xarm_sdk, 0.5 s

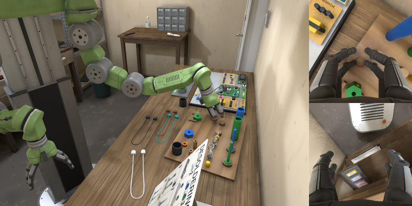R 272 -146 794, 0 0 -100, 9 100 0, 126, tips 18 -74 147, 18 74 147, -18 74 147, -18 -74 147. L 541 574 835, 25 34 -91, 81 -59 0, 19, tips 18 17 146, 18 -18 146, -18 -17 147, -18 17 146. Base. Camera 959 -232 1427, -63 58 -51, 69 72 -3
right.set_servo_cartesian([272.0, -145.7, 794.4, 179.8, 0.0, 175.1])
right.set_gripper_position(850)
right.move_thumb(18.4, -73.8, 146.7)
right.move_index(18.4, 73.7, 146.7)
right.move_middle(-18.4, 73.7, 146.7)
right.move_ring(-18.4, -73.6, 146.7)
left.set_servo_cartesian([540.7, 573.8, 835.2, 180.0, -25.0, 54.0])
left.set_gripper_position(125)
left.move_thumb(18.4, 16.9, 146.5)
left.move_index(18.4, -17.6, 146.3)
left.move_middle(-18.4, -17.4, 146.6)
left.move_ring(-18.4, 17.2, 146.4)
base.move(0.0, 0.0, 0.0)

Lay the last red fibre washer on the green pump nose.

right.set_servo_cartesian([272.2, -145.6, 794.3, 179.8, 0.0, 175.1])
left.set_servo_cartesian([540.9, 573.8, 834.7, 179.9, -25.0, 54.0])
left.set_gripper_position(30)
left.move_thumb(18.4, 11.0, 144.5)
left.move_index(18.4, -9.1, 144.3)
left.move_middle(-18.4, -7.7, 143.7)
left.move_ring(-18.4, 8.7, 143.7)
base.move(-0.1, 0.1, 0.0)
